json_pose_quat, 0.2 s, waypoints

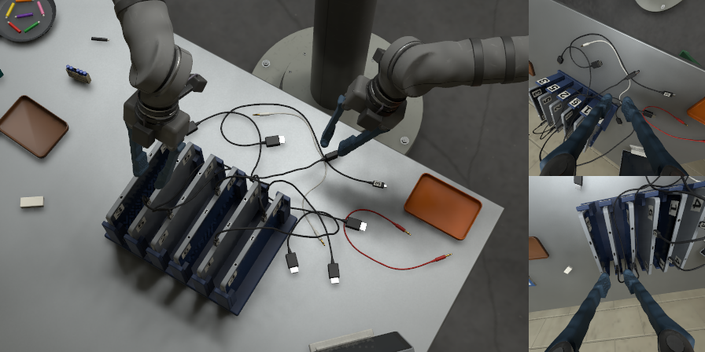R 724 -119 1069, 33 -5 -94, 16 99 0, 27. L 516 142 969, 30 -36 -88, 0 93 -38, 20. Camera 1143 287 2444, -33 -15 -93, -37 93 -2
{"right": {"position": [0.724, -0.119, 1.069], "rotation": [0.171, 0.082, 0.982, -0.013], "gripper": 0.027}, "left": {"position": [0.516, 0.142, 0.969], "rotation": [0.149, -0.031, 0.970, -0.190], "gripper": 0.020}}

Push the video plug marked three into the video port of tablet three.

{"right": {"position": [0.699, -0.115, 1.095], "rotation": [0.170, 0.081, 0.982, -0.014]}, "left": {"position": [0.517, 0.175, 0.961], "rotation": [0.075, -0.269, 0.952, -0.124]}}
